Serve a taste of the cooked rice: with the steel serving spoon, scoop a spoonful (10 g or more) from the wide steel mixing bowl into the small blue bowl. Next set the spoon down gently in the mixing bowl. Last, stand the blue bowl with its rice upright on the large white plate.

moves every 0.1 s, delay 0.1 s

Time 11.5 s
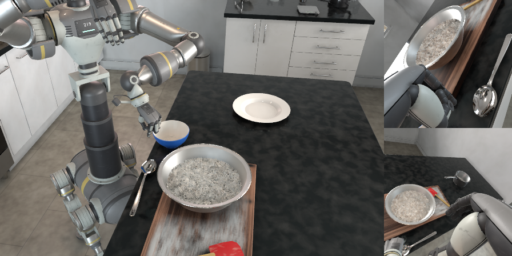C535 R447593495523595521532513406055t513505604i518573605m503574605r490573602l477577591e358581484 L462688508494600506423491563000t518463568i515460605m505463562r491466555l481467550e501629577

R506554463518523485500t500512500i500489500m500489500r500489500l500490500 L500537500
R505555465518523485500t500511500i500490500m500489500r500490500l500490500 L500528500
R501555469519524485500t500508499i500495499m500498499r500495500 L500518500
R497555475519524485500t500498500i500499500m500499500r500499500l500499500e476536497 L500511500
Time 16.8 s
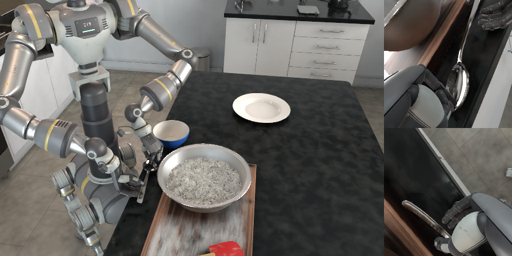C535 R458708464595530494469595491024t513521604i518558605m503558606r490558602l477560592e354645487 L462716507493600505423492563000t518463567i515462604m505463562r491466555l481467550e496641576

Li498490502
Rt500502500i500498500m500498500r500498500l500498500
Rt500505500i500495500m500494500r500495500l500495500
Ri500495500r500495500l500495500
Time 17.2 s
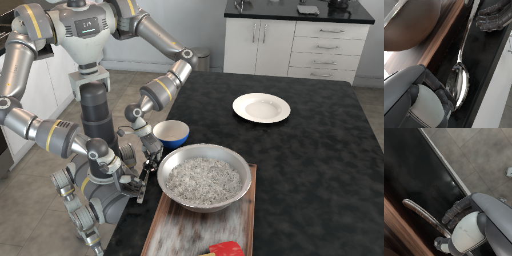C535 R459708464595530494469595491022t513522604i518557605m503557606r490557602l477559592e354645487 L462716507493600505423492563000t518463567i515462604m505463562r491466555l481467550e496641576

Rt500504500i500495500m500494500r500495500l500495500
Rt500504500i500495500m500494500r500495500l500495500 Li498489503
Rt500504500i500495500m500494500r500495500l500495500
Rt500504500i500494500m500494499r500495500l500495500
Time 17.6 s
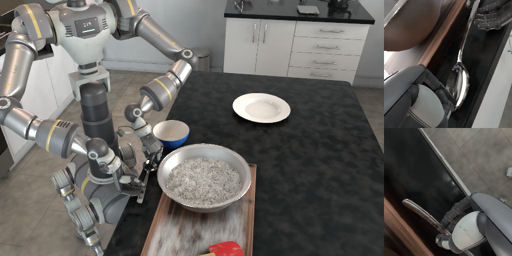C535 R459708464595530494469595491011t513526604i518551605m503550606r490551602l477553592e354645487 L462716507493600505423492563000t518463567i515462604m505463562r491466555l481467550e496641576

Rt500504500i500494500m500494499r500494500l500495500 Li498488503
Rt500504500i500494500m500495500r500494500l500494500
Rt500504500m500497500
Rt500507498i500496498m500498499r500496500l501495500
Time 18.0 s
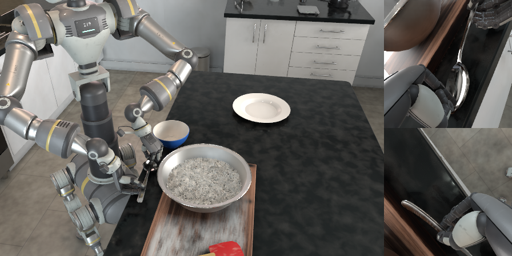C535 R459708464595530494469595491001t513531605i518544606m503543606r489544603l476546592e354645487 L462716507493600505423492563000t518463568i515461604m505463562r491466555l481467550e496641576

Rt502521490i499489494m500495496r501495498l501495500
Rt505533480i498483490m501491494r501494497
Rt505535478i498482490m501490494r501493497 Li498489502
Ri498481490
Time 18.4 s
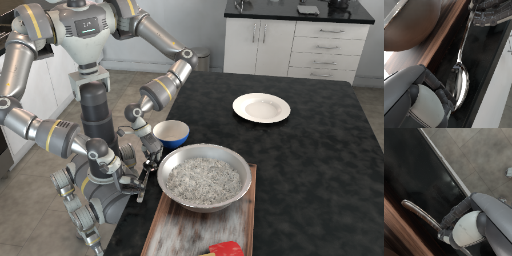C535 R459708464595530494469595490000t513533604i518542605m504543605r489543603l477541592e354645487 L462716507493600505423492563000t518463568i514460605m505463562r491466555l481467550e496641576

Rr501493497 Li498489502
Rm500489494r502492496 Li498488502
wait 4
R501501498
Li498487502
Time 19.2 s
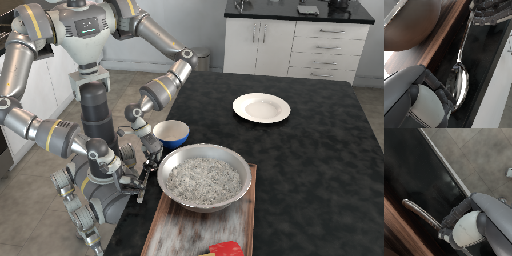C535 R459708464595530494469595490000t513534604i517542605m505543605r489542603l477540592e354645487 L462716507493600505423492563000t518463568i514460605m505463562r491466555l481467550e496641576

hold
hold
L500503501
L500498501
L501489500
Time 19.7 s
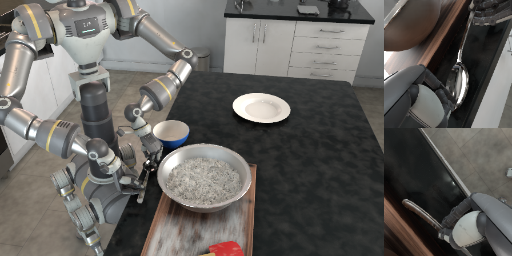C535 R459708464595530494469595490000t513534604i517542605m505543605r489542603l477540592e354645487 L462715508493600505423491563000t518463568i513453606m505463562r491466555l481467550e496641576

R501499500 L500478500i499492501
R500497501 L500469501i501505499
R500494501 L502466501501501500500i501508498
R500490500 L507465503503502502500i501508498
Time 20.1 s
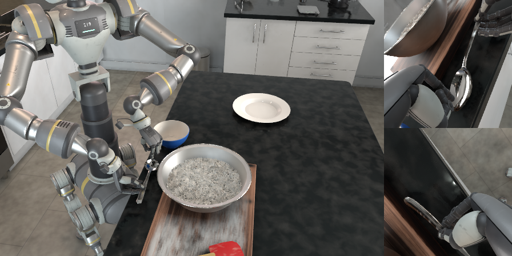C535 R459707464595530494469595490000t513534603i517543605m505543605r489542603l477540592e354644487 L462704508493600506423491563000t518463568i514455606m505463562r491466555l481467550e499635577

R500484500 L514467507505503506500
R499477499501501498500 L525469512510505510500
R500471499501502496500 L533473517514508513500
R500467497501503495500t505533480m499489493r502492496e490487495 L540481520516509515500
